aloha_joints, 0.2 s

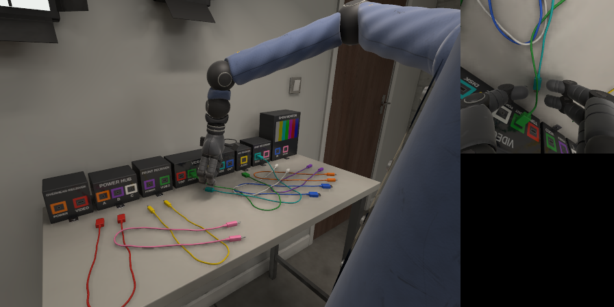R joints 110 35 -120 107 -62 7 31, 774 -165 44, 9 7 -99, -64 77 0, 27, tips 0 -26 159, 15 24 160, -15 24 160. Torso joints 659. Base. Camera 82 250 423, 77 -55 -33, -58 -81 0
[1.928, 0.606, -2.102, 1.864, -1.086, 0.125, 0.542, 0.18, 0.000, -0.026, 0.159, 0.015, 0.024, 0.160, -0.015, 0.024, 0.160, 0.659, 0.000, 0.000, 0.000]

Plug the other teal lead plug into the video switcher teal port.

[1.912, 0.591, -2.085, 1.891, -1.094, 0.098, 0.644, 0.18, 0.000, -0.026, 0.159, 0.015, 0.024, 0.160, -0.015, 0.024, 0.160, 0.659, 0.000, 0.000, 0.000]
